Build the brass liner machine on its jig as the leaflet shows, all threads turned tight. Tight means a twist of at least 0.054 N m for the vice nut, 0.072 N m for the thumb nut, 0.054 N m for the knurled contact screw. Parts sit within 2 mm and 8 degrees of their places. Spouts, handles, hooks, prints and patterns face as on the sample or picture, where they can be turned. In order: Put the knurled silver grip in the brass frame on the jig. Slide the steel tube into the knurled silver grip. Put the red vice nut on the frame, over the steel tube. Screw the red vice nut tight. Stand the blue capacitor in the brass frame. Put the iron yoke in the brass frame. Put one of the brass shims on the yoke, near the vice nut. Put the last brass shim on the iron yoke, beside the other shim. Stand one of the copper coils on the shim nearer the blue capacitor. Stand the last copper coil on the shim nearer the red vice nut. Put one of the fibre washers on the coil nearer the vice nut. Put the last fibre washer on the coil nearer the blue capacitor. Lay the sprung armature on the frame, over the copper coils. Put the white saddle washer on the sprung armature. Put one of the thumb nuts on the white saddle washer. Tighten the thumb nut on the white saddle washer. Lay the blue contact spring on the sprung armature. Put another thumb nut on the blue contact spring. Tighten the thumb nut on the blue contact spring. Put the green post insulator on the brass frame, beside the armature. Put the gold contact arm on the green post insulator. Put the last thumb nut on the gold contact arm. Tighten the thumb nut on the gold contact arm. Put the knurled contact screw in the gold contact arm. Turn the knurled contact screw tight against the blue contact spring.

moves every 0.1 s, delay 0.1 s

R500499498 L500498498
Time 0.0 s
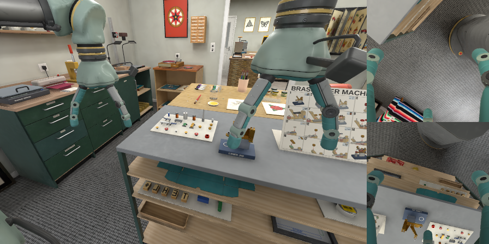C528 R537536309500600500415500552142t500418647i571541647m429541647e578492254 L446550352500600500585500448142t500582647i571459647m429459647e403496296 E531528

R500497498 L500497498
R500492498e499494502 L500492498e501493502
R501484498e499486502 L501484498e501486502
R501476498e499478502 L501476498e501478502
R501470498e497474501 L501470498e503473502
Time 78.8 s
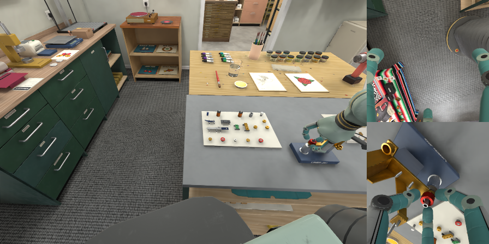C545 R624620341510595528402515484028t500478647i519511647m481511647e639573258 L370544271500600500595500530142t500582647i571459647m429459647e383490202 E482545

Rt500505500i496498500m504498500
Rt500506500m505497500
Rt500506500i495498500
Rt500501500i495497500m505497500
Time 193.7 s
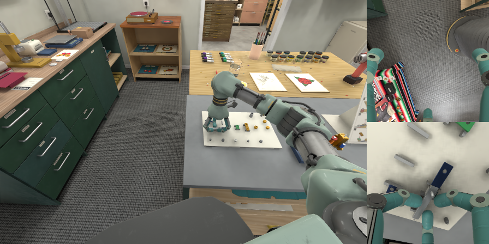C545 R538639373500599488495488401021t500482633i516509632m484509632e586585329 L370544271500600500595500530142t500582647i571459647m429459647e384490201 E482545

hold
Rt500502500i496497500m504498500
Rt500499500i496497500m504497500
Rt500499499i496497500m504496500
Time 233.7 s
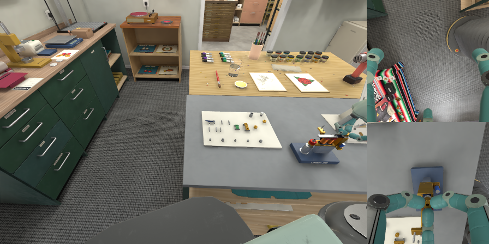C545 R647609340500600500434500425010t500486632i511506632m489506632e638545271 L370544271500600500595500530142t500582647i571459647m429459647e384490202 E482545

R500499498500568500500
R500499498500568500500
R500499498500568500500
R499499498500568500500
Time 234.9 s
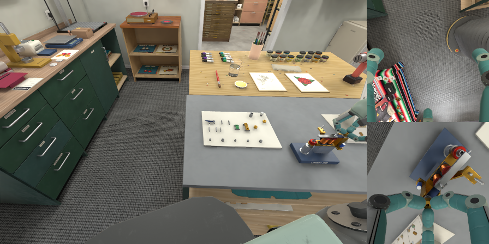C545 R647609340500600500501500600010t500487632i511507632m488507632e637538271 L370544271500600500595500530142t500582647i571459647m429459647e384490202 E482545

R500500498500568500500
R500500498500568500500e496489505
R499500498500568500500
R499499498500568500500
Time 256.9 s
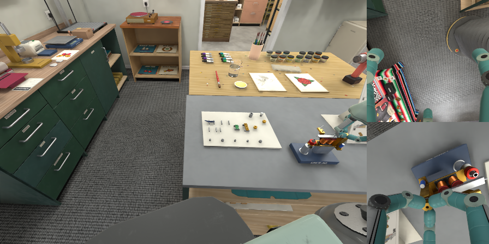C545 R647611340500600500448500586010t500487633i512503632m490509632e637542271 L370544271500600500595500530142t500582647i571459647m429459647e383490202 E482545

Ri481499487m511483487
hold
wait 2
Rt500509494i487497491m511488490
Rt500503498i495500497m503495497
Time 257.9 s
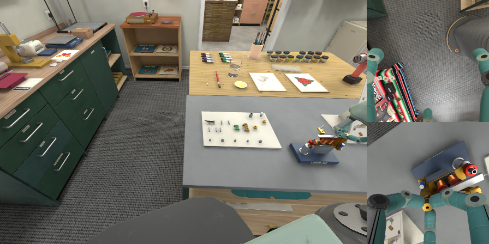C545 R647611340500600500452500588014t500485633i513504632m488511633e637541271 L370544271500600500595500530142t500582647i571459647m429459647e383490202 E482545

R500499499t500498500
Ri501501500
R500498499i500502501m499499500
R499493499i500503501m499498500
R499486499
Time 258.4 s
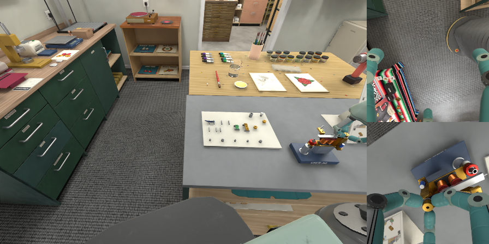C545 R647611340500600500452500588018t500483633i515506632m486511633e637542271 L370544271500600500595500530142t500582647i571459647m429459647e383490202 E482545

R499480499
R500477498
R499480498m500499500
R500484498
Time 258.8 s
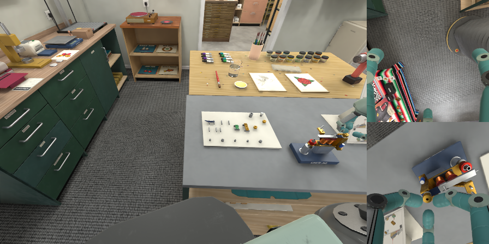C545 R647605340500600500452500588018t500483633i515508633m486509633e637540270 L370544271500600500595500530142t500582647i571459647m429459647e383490202 E482545

R499490499
hold
hold
hold
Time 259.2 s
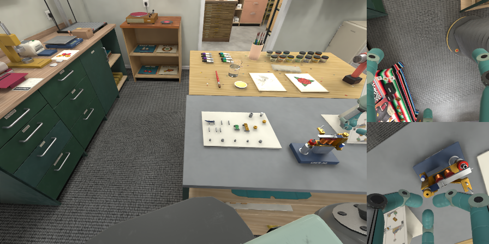C545 R647602340500600500452500588018t500483633i515508633m486509633e637539270 L370544271500600500595500530142t500582647i571459647m429459647e383490202 E482545

hold
Re501508501
Re502514501
Re502516500
Re502516501
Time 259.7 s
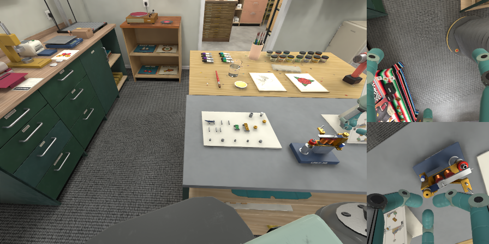C545 R647602340500600500452500588018t500483633i515508633m486509633e637541270 L370544271500600500595500530142t500582647i571459647m429459647e383490202 E482545

hold
Re501513501
Re501513502
hold
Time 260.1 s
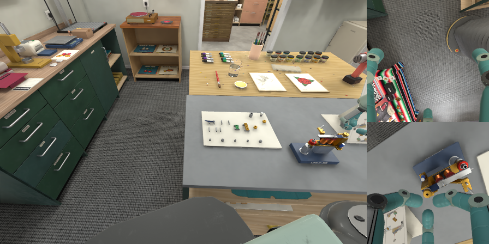C545 R647602340500600500452500588018t500483633i515508633m486509633e638547270 L370544271500600500595500530142t500582647i571459647m429459647e383490202 E482545

Re501514502
hold
Re501513503
hold
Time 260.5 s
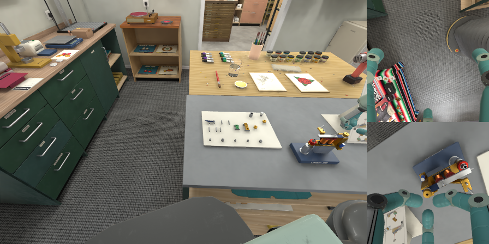C545 R647602340500600500452500588018t500483633i515508633m486509633e638550271 L370544271500600500595500530142t500582647i571459647m429459647e383490202 E482545

hold
hold
hold
R489498503500495500500t500501500i499500500
R476498508500489501500
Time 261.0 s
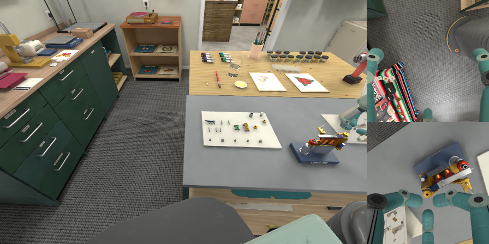C545 R647602340500600500452500588018t500483633i515508633m486509633e638552271 L370544271500600500595500530142t500582647i571459647m429459647e383490202 E482545

R458498516500479502500
R445498521501472503500
R436498525501468503500
R432498527502466504500
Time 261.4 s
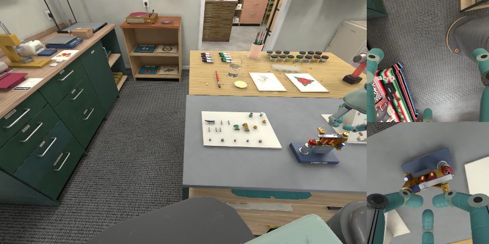C545 R632602346498600500432498573017t500483633i514508633m486509633e636553278 L370544271500600500595500530142t500582647i571459647m429459647e383490202 E482545

R431498527502466504500
R431498527502466504500
R432499526502466503500
R432500526503466503500
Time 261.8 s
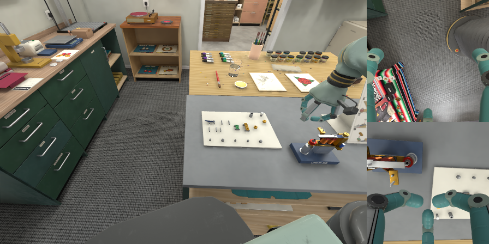C545 R609602356493600500408494540017t500484633i514508633m486509633e631555291 L370544271500600500595500530142t500582647i571459647m429459647e384490202 E482545

R433505526503465504500
R434511526504465504500e473509541
R436519525504466504500e470510541
R437524525505466503500
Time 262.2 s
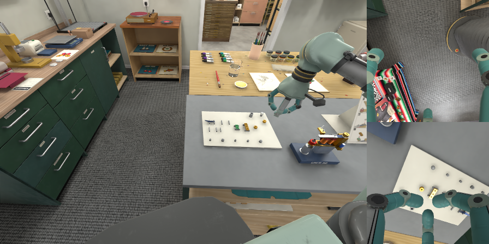C545 R589604365490599500401490504017t500484633i514508633m486509633e625557302 L370544271500600500595500530142t500582647i571459647m429459647e384490202 E482545

R438527524505466503500
R438527524505466503500
R438527524506467504500
R438528524506467504500
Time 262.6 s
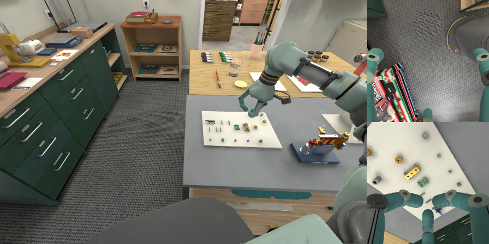C545 R564614375486599500410487459017t500484633i514508633m486508633e610564318 L370544271500600500595500530142t500582647i571459647m429459647e384490201 E482545

R438528524507467504500
R440528523507467503500
R448527520506471503500
R459528515505477502500
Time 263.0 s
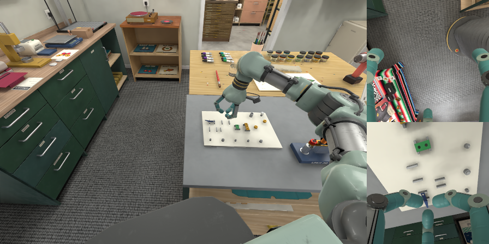C545 R545623383482598501430487429017t500484633i514508633m486508633e598571326 L370544271500600500595500530142t500582647i571459647m429459647e384490201 E482545

R476525509504487502500
R489522503502494501500
R498513500
hold
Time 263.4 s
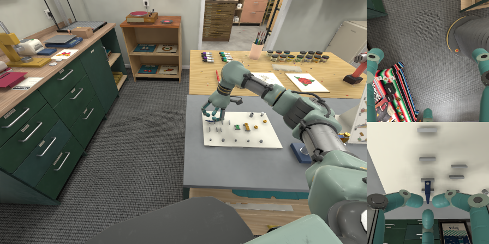C545 R534633387479598501447489416017t500484633i514508633m486508633e588579330 L370544270500600500595500530142t500582647i571459647m429459647e384490201 E482545

R501500499501500500500
hold
hold
R501499499
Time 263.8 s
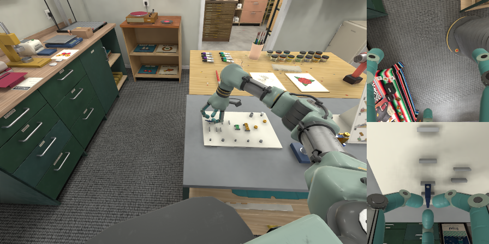C545 R534634387479598501447490416017t500484633i514508633m486508633e588579329 L370544270500600500595500530142t500582647i571459647m429459647e384490201 E482545

R501501499
R501504499
R501506499
R500506499
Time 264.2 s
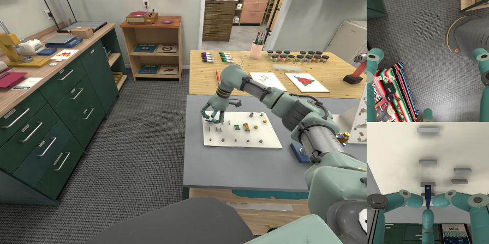C545 R534635387479598501447490416017t500484633i514508633m486508633e588579329 L370544270500600500595500530142t500582647i571459647m429459647e384490201 E482545

R500505499
R500505499
R500506499
R500506499
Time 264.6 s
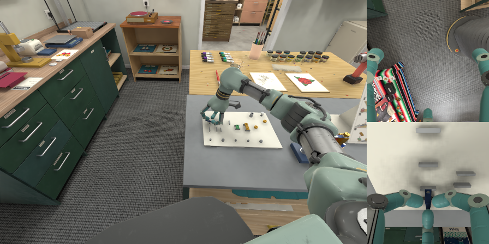C545 R534638387479598501447490416017t500484633i514508633m486508633e588581329 L370544270500600500595500530142t500582647i571459647m429459647e384490201 E482545

hold
R501501499
hold
hold
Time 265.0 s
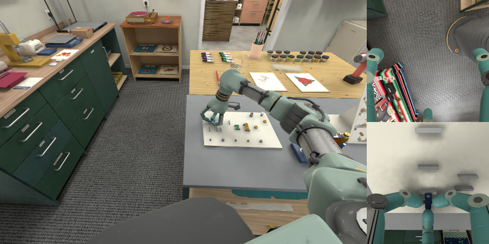C545 R534639387479598501447490416017t500484633i514508633m486508633e587582329 L370544270500600500595500530142t500582647i571459647m429459647e384490201 E482545

hold
hold
R501499499
hold
hold
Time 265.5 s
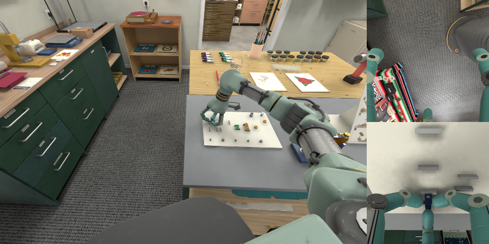C545 R534639387479598501447490416017t500484633i514508633m486508633e587582329 L370544270500600500595500530142t500582647i571459647m429459647e384490201 E482545

hold
R501498498t500505500i496497500m504497500
hold
Rt500505500i495497500m505497500
